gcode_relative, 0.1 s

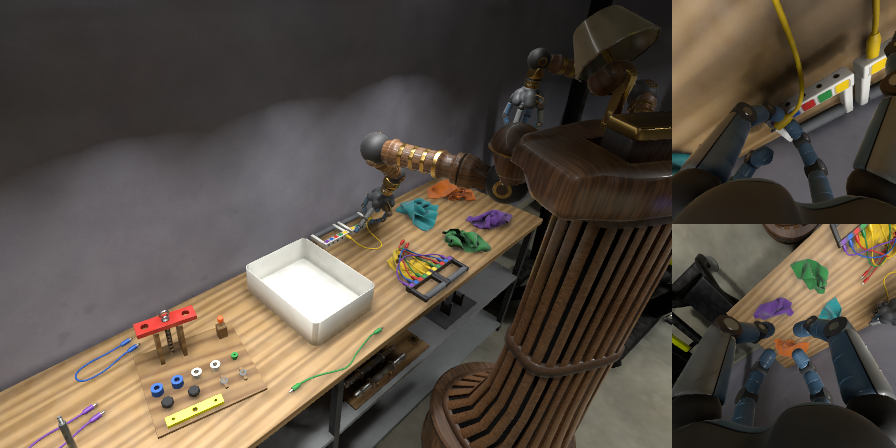R 569 -154 526, 0 0 -100, 81 58 0, 44, tips 0 -32 178, 31 0 179, 0 31 178, -32 0 179. L 765 375 44, 25 24 -94, -68 73 0, 163, tips 0 148 155, 13 0 176, 0 -34 132, -16 0 177. Base. Camera -905 1088 1170, 80 -26 -54, -28 -96 5

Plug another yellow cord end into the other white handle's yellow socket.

T1 G91 G1 X0.0 Y0.0 Z0.0 A0.0 B0.0 C0.0 S43.6
T2 G91 G1 X-2.8 Y1.8 Z0.0 A-0.7 B-0.2 C2.5 S162.9
